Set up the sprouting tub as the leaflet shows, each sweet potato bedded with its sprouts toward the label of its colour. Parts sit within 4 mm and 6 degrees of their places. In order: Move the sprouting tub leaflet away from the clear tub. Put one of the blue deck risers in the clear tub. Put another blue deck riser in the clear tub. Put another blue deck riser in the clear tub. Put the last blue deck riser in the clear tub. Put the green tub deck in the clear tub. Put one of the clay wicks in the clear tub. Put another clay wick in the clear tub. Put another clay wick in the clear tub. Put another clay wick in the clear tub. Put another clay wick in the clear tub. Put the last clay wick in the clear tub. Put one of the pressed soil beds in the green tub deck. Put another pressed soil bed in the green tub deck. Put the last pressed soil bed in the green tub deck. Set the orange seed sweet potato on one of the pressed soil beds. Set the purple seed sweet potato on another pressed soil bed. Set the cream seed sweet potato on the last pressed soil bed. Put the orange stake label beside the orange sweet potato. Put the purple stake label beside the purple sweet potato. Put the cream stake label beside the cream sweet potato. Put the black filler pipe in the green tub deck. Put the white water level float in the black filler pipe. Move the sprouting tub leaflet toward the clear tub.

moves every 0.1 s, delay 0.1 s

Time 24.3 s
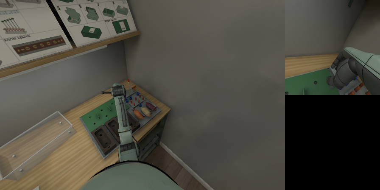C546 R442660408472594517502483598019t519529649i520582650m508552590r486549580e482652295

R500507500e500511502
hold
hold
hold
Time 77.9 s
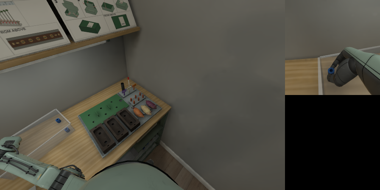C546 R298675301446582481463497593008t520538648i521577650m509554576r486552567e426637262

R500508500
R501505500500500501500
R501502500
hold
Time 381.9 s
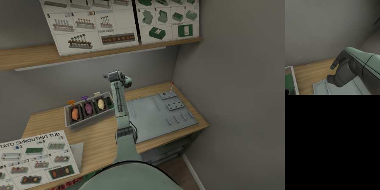C546 R463650418484598511547498588011t519535649i521577650m508553589r486548580e479639311

R550495513502508502500
R550495513502508502500
R551496513501508501500
R551496513501508501500
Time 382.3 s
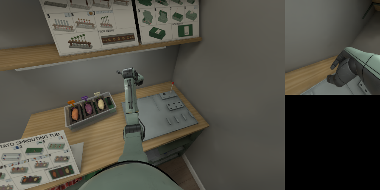C546 R485647424482597515557497582011t519535649i520577650m508553589r486548580e489637314

R551496513502508501500
R550496513502508501500
R550495513502508501500
R550496513503508501500
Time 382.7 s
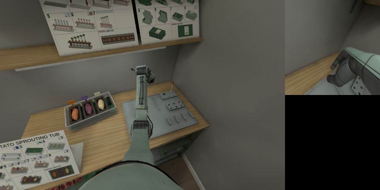C546 R508646430482597519567498574011t519535649i520577650m508553589r486548580e499633318

R551497513503508501500
R551497513502509501500
R550496513502509501500
R550497513503508501500
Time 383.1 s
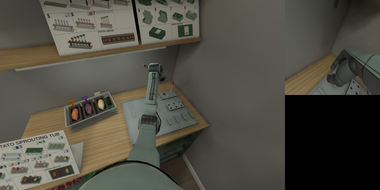C546 R531644437483596524576497565011t519535649i520577650m508553589r486548580e509627323

R550499513503508501500
R550501513503508501500
R549504513503508500500
R545508512502508500500
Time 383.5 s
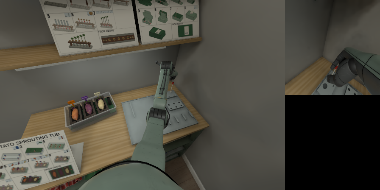C546 R553644443483594529583497556011t519535649i520577650m508553589r486548580e519618327

R535514509502506500500
R523517506502504500500
R511516503
R502512501
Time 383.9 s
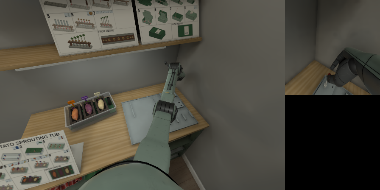C546 R569649447485593532588498548011t519535649i520578650m508553589r486548580e526608330

R498507500
R498504500
hold
hold
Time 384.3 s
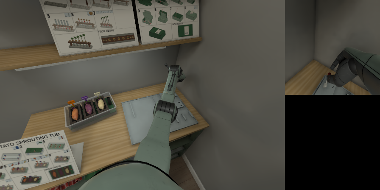C546 R570653448486593533588497547011t519535649i520578650m508553589r486548580e526609329

hold
hold
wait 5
R500507501
R500514502
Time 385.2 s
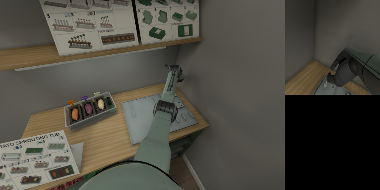C546 R570653448486593533588497547011t519535649i520578650m508553589r486548580e526609329

R500515501
R500511500500500499500
R500506499
R499502500
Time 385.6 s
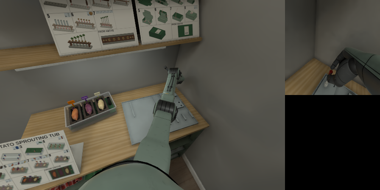C546 R570659448486593533588496548011t519535649i520578650m508553589r486548580e526608330

hold
Rt500501500i500497500
Rt500505500i501494500
Ri501494500
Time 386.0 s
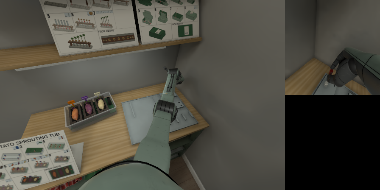C546 R570660448486593533588496548011t519535649i520577650m508553589r486548580e526608330

Rt500505500i501494500
Rt500504500i501494500
Rt500505500i501494500
Rt500503499i500496498
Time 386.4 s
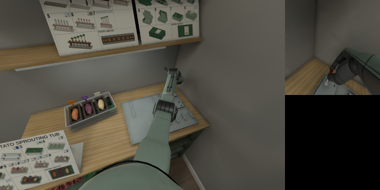C546 R570660448486593533588496548002t519540649i522570651m508553589r486548580e526608330

Rt501507498i501493497m500499497r500500497
R500499500t501510496i501490496m500499496r500500496
R500489500
R499478499t501511497i502489497m500500496r500500497
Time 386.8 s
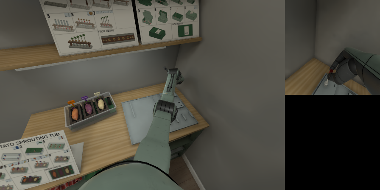C546 R570659448486593533588496548000t519541649i522569650m508552587r486549577e526608330

R492470497500499500500m500500496r500500497
R482467494500498500500m500500496r500500497
R471473491500496500500m500500496r500501497
R463481489500494500500m500500496r500501497
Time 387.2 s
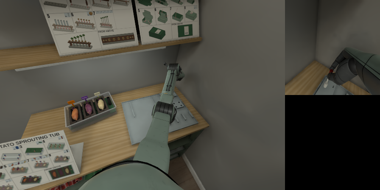C546 R566647447486593533587496549000t519541649i522569651m508552582r486549573e524611329

R458486487500494499500
R453489485500493499500m500501497r500501497
R450492484499493500500
R450493484499493500500
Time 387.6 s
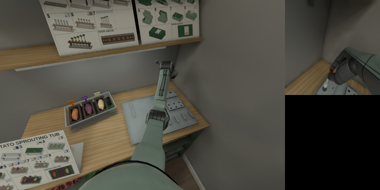C546 R548640441485593533582494556000t519541649i522569651m508553578r486550570e516623324

R449494484500492499500m500501499r500501499
R449495484500492499500
R449495485500492500500
R449495485500492500500
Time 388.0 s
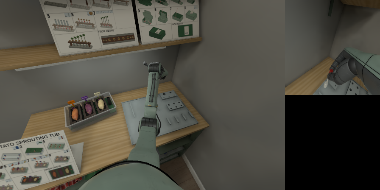C546 R526637433483593532576492565001t519541649i522569651m508554576r486551568e506631319

R449495485500493500500
R448495485499493500500
R448494486499492500500
R448495486500492499500
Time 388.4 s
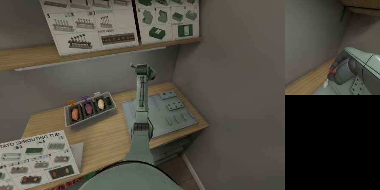C546 R503634426480593530568491572001t519541649i522569651m508554576r486551568e497636315

R449495486500493499500
R449494487500493500500
R450493488500493500500
R453493488500493500500
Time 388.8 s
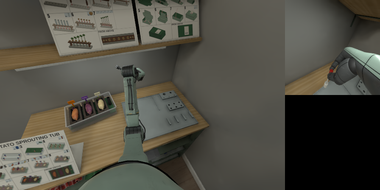C546 R480632420478593529560490579001t519541649i522569651m508554576r486551568e487639312

R457494489500494500500
R462494491500494500500
R467494492499495501500
R471494493499496501500
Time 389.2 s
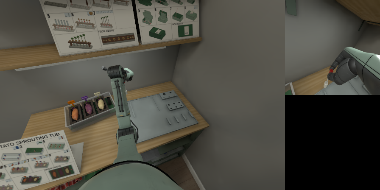C546 R461629415476593527552489585001t519541649i522569651m508554576r486551568e479639311

R474495494499496501500
R476495494499496501500
R478495495500496500500
R478495495500497500500
